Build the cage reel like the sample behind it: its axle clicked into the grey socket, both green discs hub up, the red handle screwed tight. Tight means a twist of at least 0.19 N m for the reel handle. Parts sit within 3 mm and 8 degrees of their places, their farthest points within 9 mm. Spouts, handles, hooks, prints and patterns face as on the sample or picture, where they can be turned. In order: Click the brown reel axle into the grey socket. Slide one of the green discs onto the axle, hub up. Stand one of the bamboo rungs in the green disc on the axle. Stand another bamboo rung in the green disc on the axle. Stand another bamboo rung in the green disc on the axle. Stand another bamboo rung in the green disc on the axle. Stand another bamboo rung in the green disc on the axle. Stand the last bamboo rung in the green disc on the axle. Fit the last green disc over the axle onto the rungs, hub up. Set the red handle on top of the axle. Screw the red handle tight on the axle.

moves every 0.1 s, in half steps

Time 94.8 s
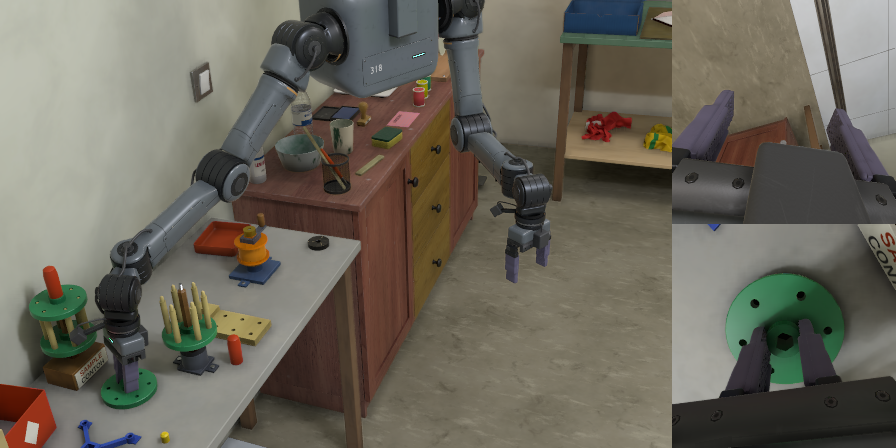C529 R372772567489599492439500580030e422692644 L593772652500600500421500439094e572718740

R500490500e503492503 L500490500e500490500
R500478500e501480501 L500478500e500476500
R500468497e500466500 L499468499e500466500
R499458499e500464503 L499460499e500462500
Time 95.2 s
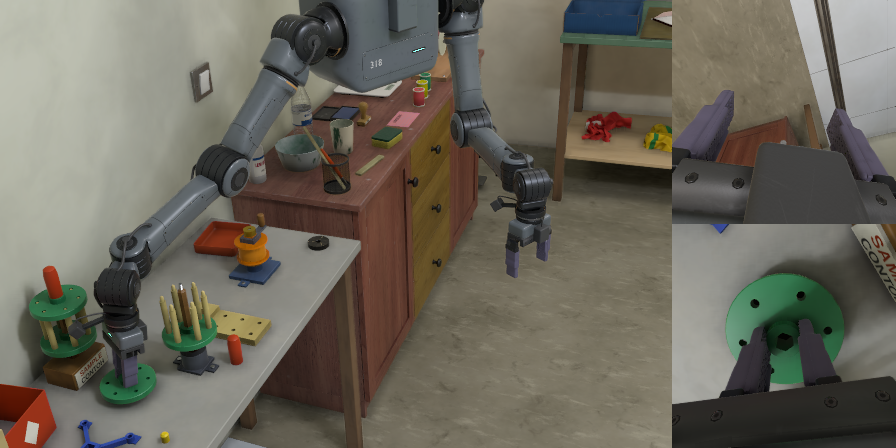C529 R372767567489599492439500580030e423688644 L593767652500600500421500439094e572713740

R500448500e502464504 L500450500e500460500
R501452501e500462503 L500452500e500460500
R500458500e499460501 L500458500e500460500
R497460500e500460500 L500462500e500460500
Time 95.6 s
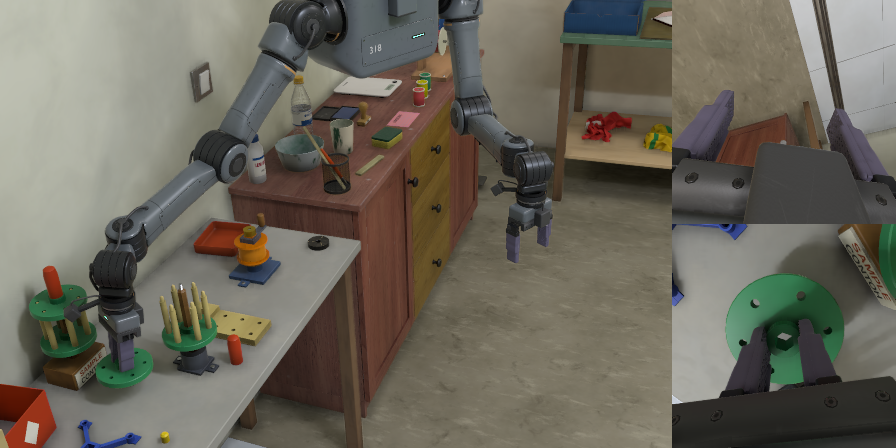C529 R372757567489599492439500579030e423680645 L593757652500600500421500439094e572704740

R499458499e500460500 L500460500e500460500
R500462500e500462500 L500462500e500460500
R500462500e499462501 L500462500e500460500
R500462500e499460501 L500464500e500460500
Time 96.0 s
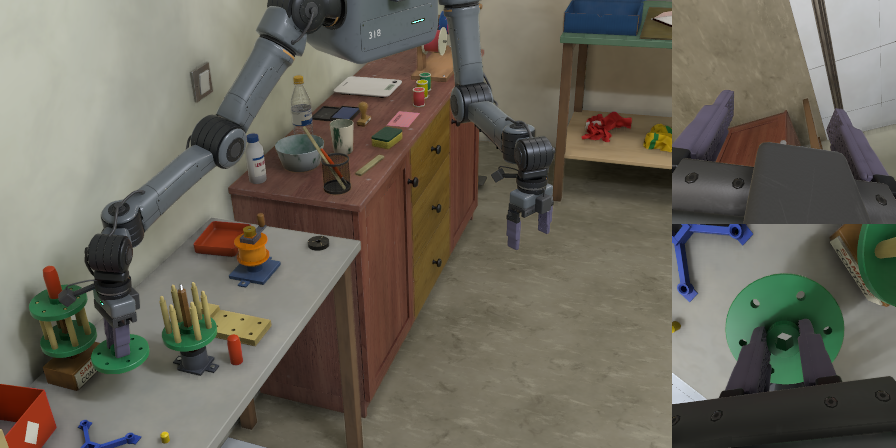C529 R372749567489599492439500580030e423671644 L593749652500600500421500439094e572696740

R500460500e500460500 L500462500e500460500
R500460500e500460500 L500460500e500460500
R500460500e500462500 L500460500e500460500
R500460500e500462500 L500462500e500460500
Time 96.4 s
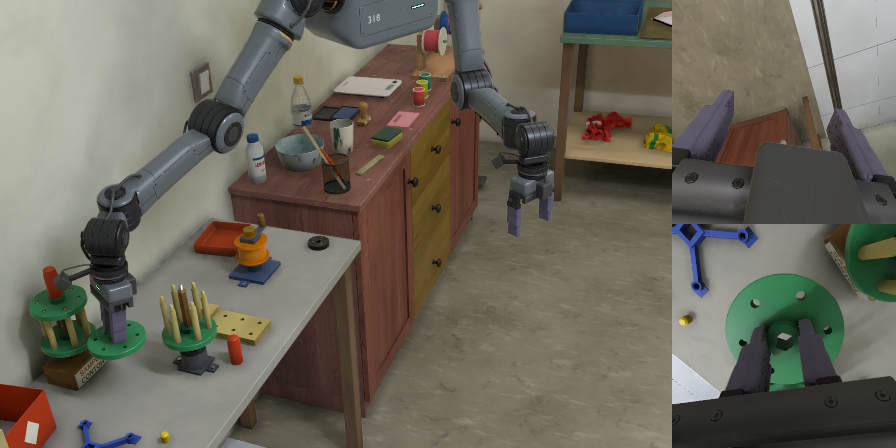C529 R372739567489599492439500580030e423662645 L593739652500600500421500439094e572687740

R500460500e500460500 L500460500e500460500
R500462500e500460500 L500460500e500460500
R500462500e500460500 L500462500e500460500
R500460500e500460500 L500462500e500460500
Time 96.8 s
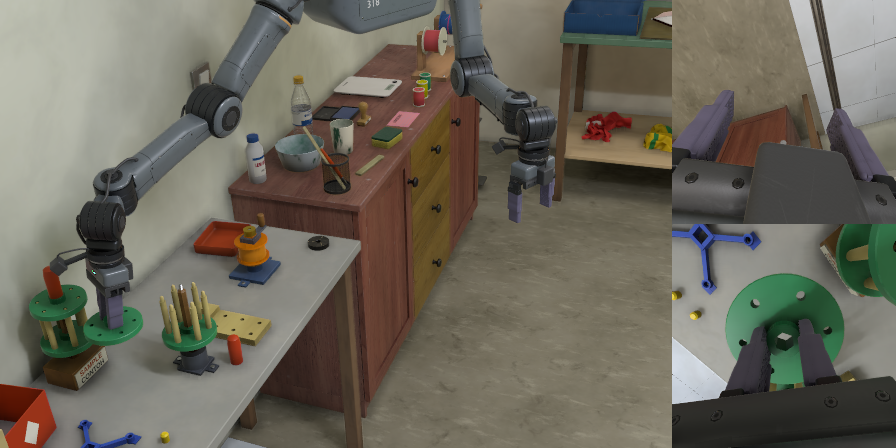C529 R372730567489599492439500580030e423653645 L593730652500600500421500439094e572678740

R500464500e499458499 L499466499e500460500
R500474500e498458496 L499474499e500462500
R499486499e500474497 L500486500e500476500
Re501492499
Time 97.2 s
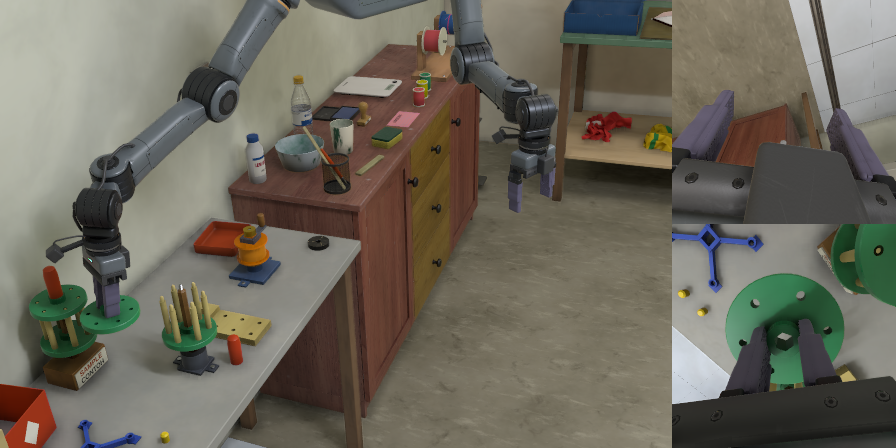C529 R371724567489599492439500579030e423645644 L593725651500600500421500439094e572670740

hold
hold
hold
R513486507
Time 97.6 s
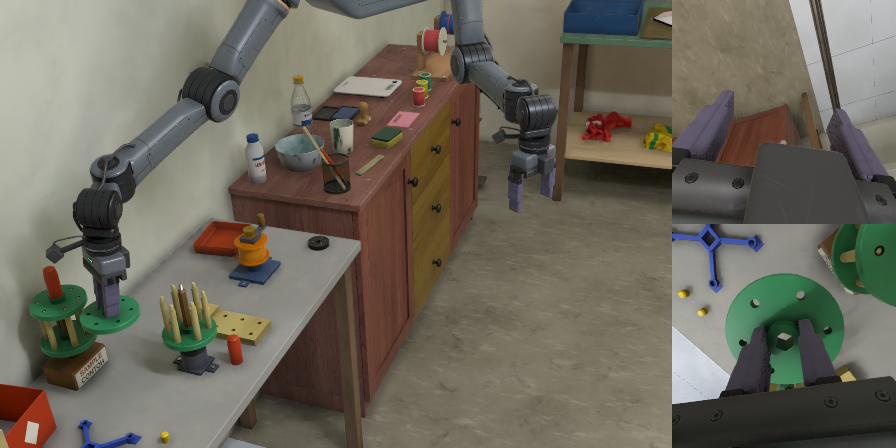C529 R372724567489599492439500580030e423645644 L593725652500600500421500439094e572670740

R530472515
R549466527
R565464537
R576472545500498500500
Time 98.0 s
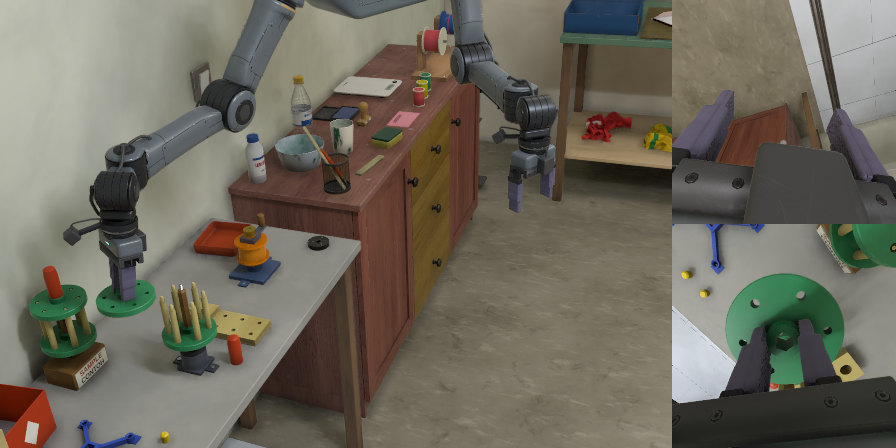C529 R382717573489599491439500580030e431657653 L593725652500600500421500439094e572670740

R583484546
R583494546
R577500540
R556508528501498499500
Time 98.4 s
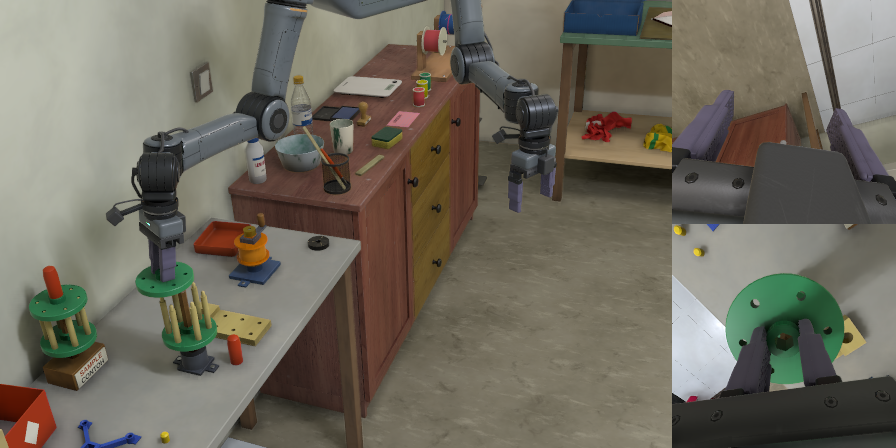C529 R399715583488599491439500579030e447667663 L593725652500600500421500439094e572670740

R532512516
R513508507
hold
hold
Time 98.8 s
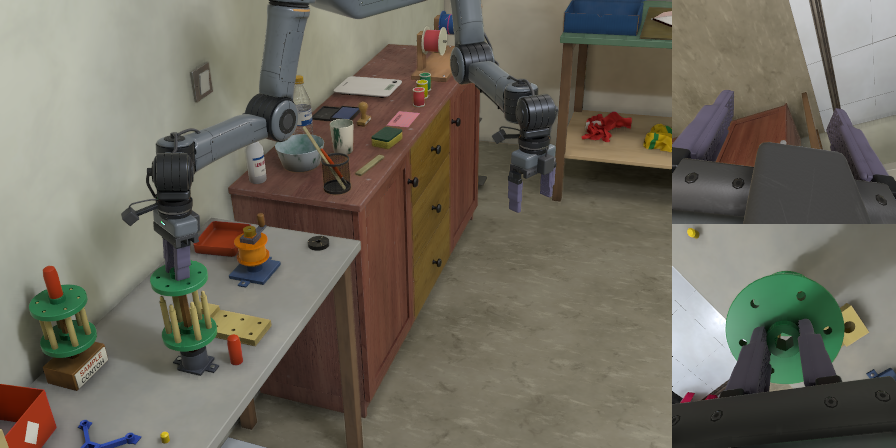C529 R404717585489599491438500578030e450669665 L593725652500600500421500439094e572670740

hold
R500512500
R500526500503500500500
R499530501
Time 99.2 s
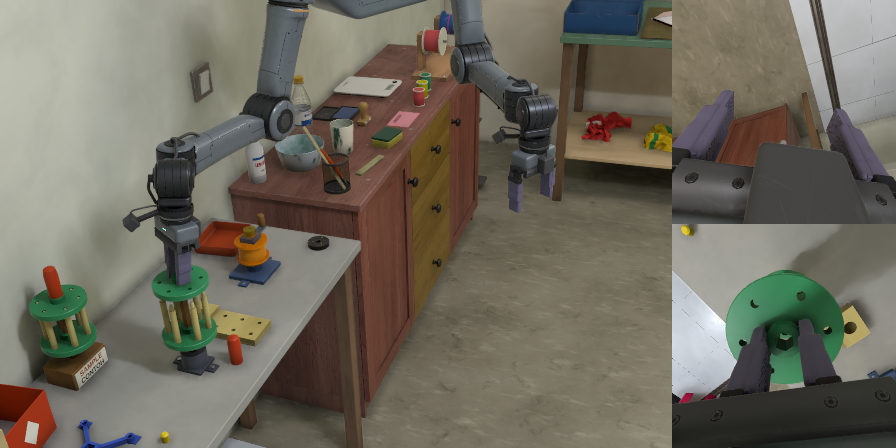C529 R404720585489599493438499579030e449668666 L593725652500600500421500439094e572670740

R499526499
R500522500
R500520500
R500520500
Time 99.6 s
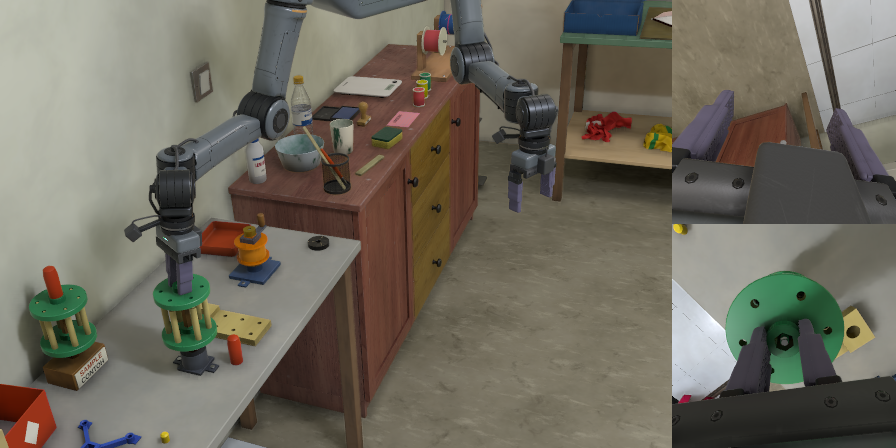C529 R403726585489599493438499578030e446668668 L593725652500600500421500439094e572670740

R500520500
R503522503
R506524506
R506520506
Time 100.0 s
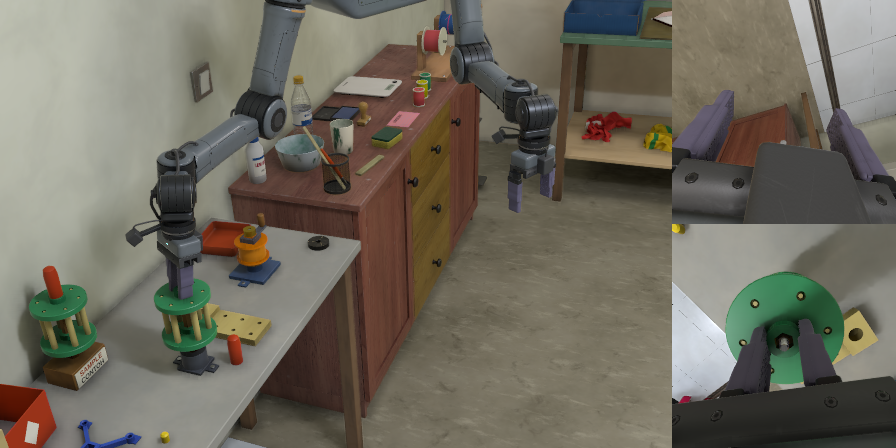C529 R403728585489599492438499578030e444668669 L593725651500600500421500439094e572670740

hold
hold
R503510503
R500502500500500500517
hold
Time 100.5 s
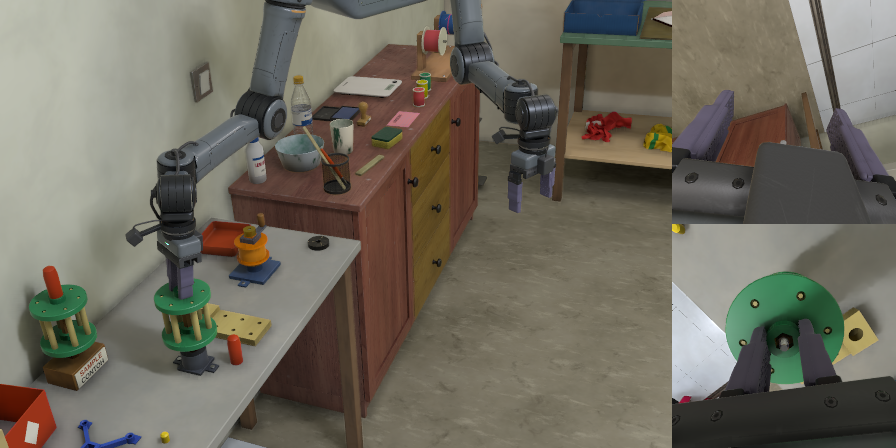C529 R403728585489599492438499578030e444668668 L593725652500600500421500439094e572670740

R500500500
hold
hold
hold
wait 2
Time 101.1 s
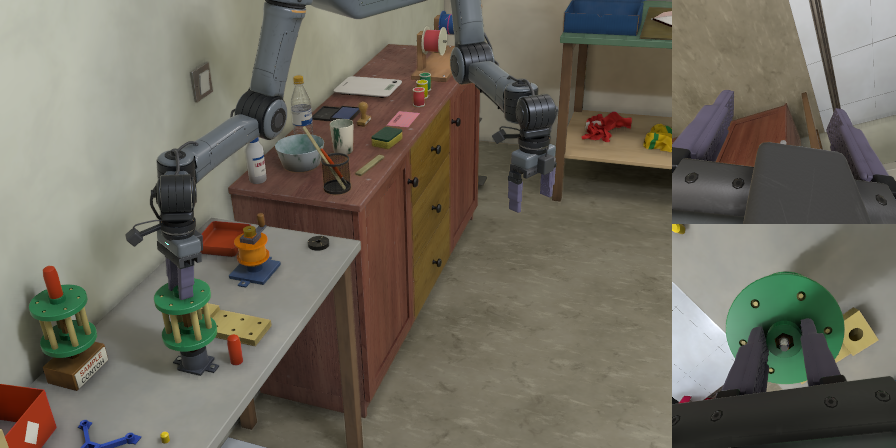C529 R403728585489599492438499578034e444668668 L593724652500600500421500439094e572670740

hold
hold
R500498500
R499480499500506503500
R501462499499512507500
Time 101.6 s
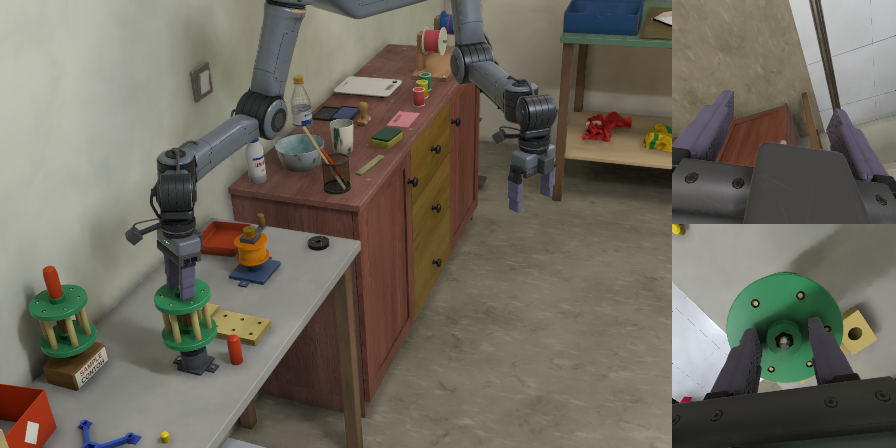C529 R403728585489599492438499579047e445668668 L593725652500600500421500439094e572670740

R521458501498518514500
R544472503496524518500
R567506505495526520500
R581536505493526519500
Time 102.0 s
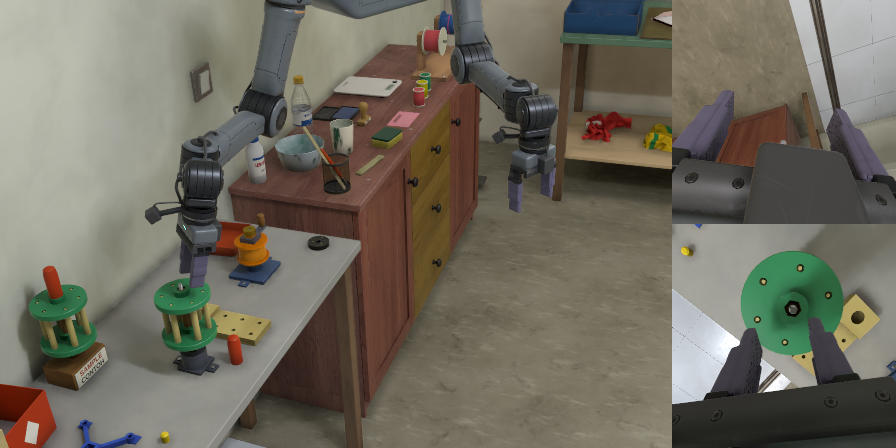C529 R412721585474596493454494589047e443669676 L593725652500600500421500439094e572670740

R585552506492524517500
R581558505492522517500
R555574503491524519500
R523588502489526520500
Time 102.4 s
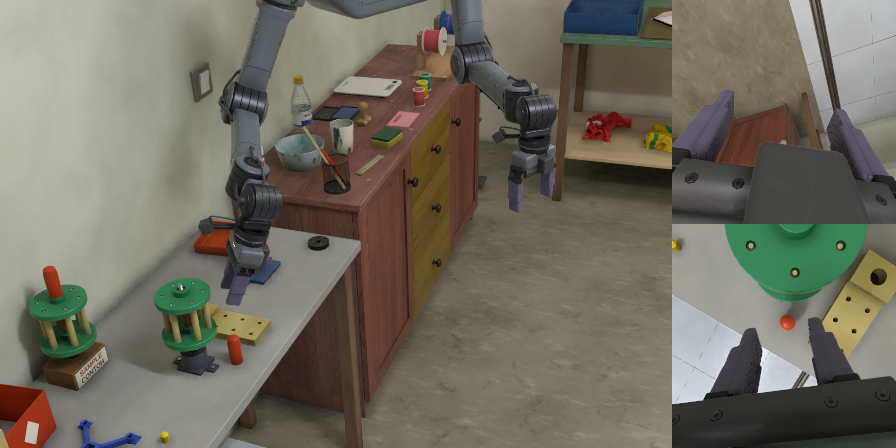C529 R428732586461592493470495595047e433665676 L593725652500600500421500439094e572670740

R487590502489524517500
R469584501490518513500e506494459
R474564498495510509500e515500470
R490544499496504504500e515502478
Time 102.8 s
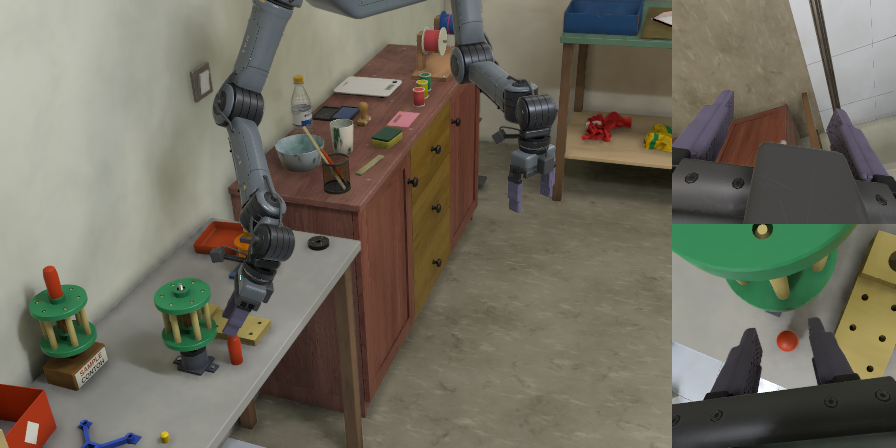C529 R424753586448585494487499599047e433663667 L593725652500600500421500439094e572670740

R499522499
hold
hold
hold
hold
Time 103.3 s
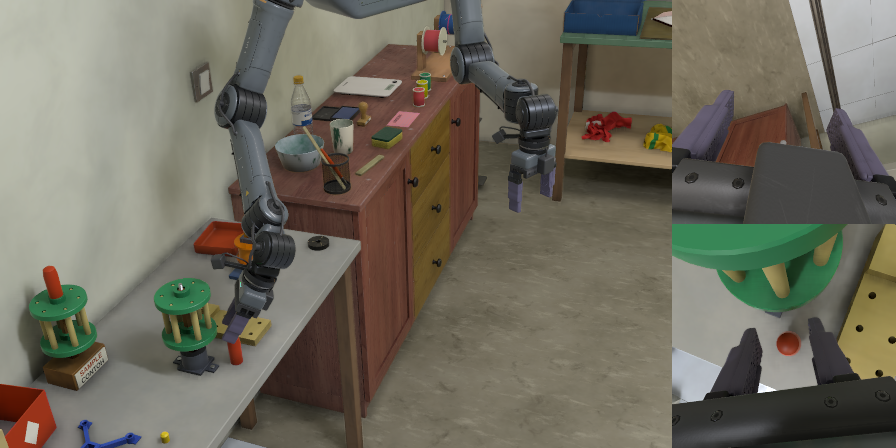C529 R423756586447585493488500599047e434663666 L593725652500600500421500439094e572670740

R501514501
R501526501
R501532501
R500534500
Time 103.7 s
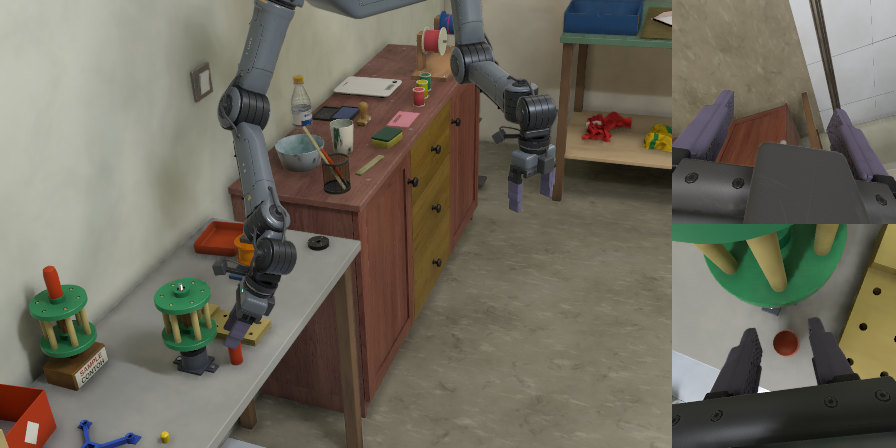C529 R424759587447585493487500599047e436663664 L593725652500600500421500439094e572670740

R500530500
R500522500
hold
hold
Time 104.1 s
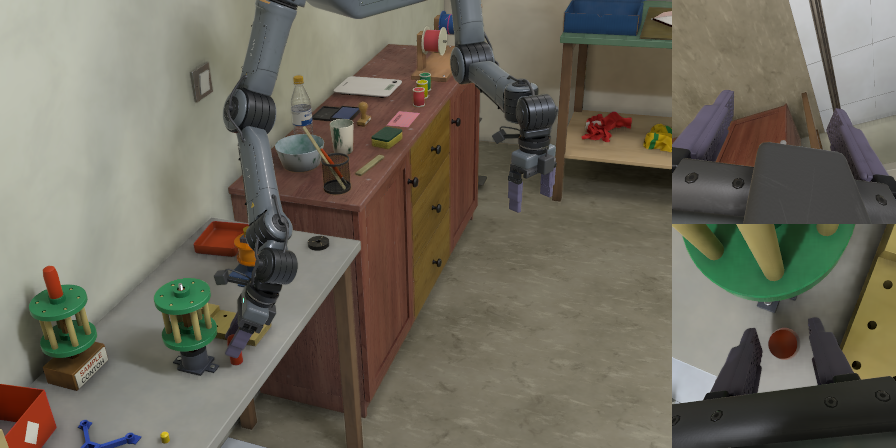C529 R424765587447585493487500599047e439664661 L593724652500600500421500439094e572670740

R500500500501500501460
R500502500501500501460
R500500500500500500460
hold
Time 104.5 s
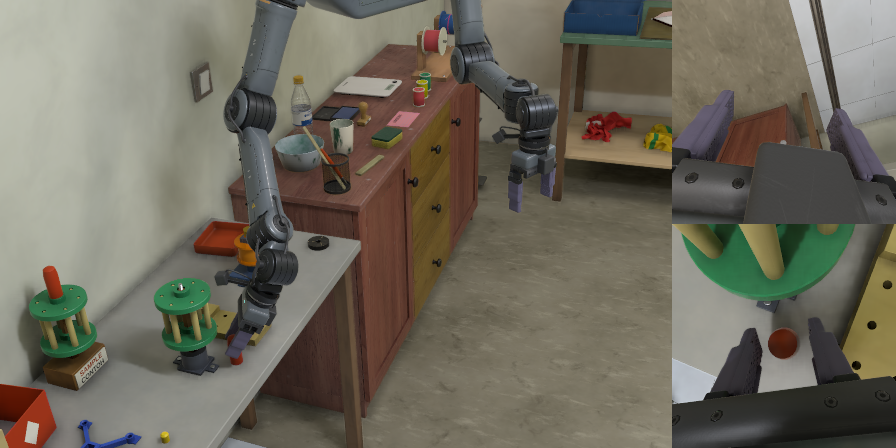C529 R424765587447585494487500599047e439664661 L593724652500600500421500439094e572670740

hold
R500500500500500500465
hold
R500500500
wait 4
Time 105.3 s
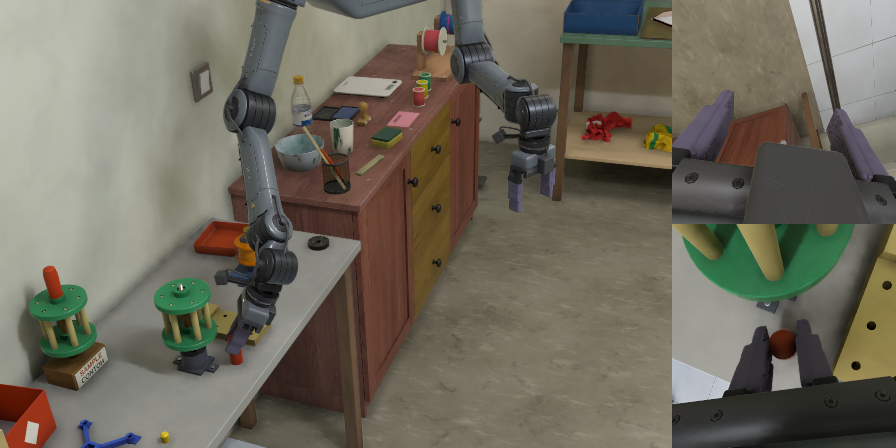C529 R424765587447585494487500599026e439664661 L593725652500600500421500439094e572670740

R500480500
R500456500501502499500
R497432500501504499500
R500412500500506500500
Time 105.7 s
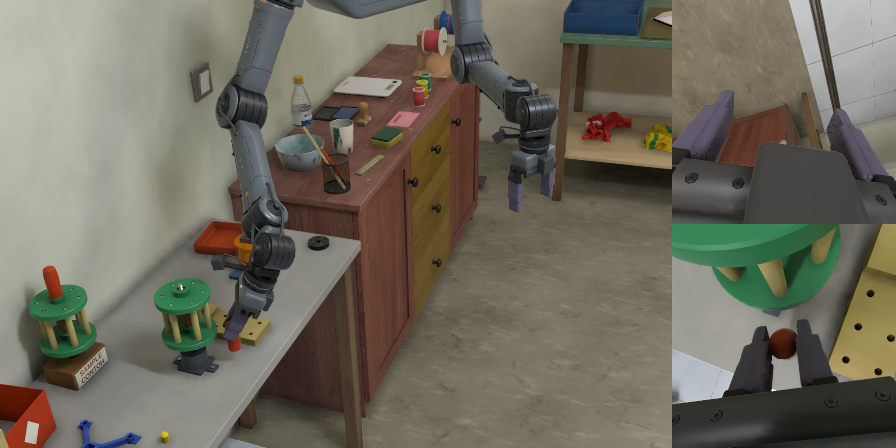C529 R424756587448585495489499599026e434663665 L593725652500600500421500439094e572670740

R500400500500508500500
R500396500500508500500
R500396500500506500500
R499396501501506501500
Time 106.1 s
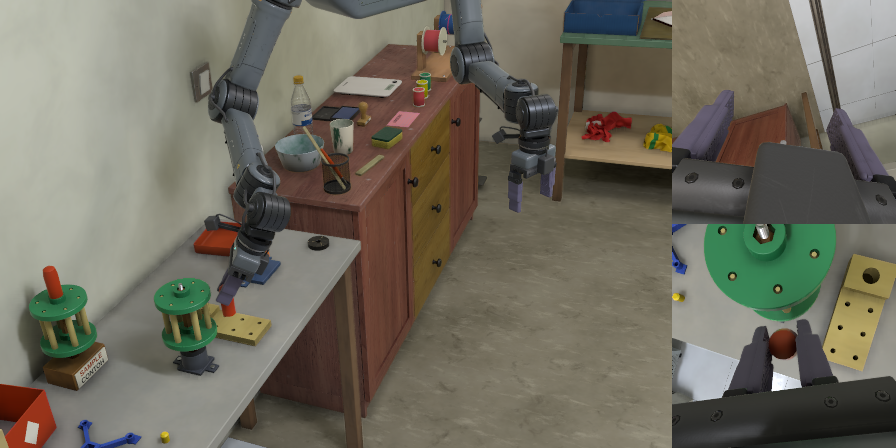C529 R424730587448585497494500600026e429662672 L593725652500600500421500439094e572670740

R499396501501508501500
R494400500501508501500
R467416497501508501500
R438438496500508500500
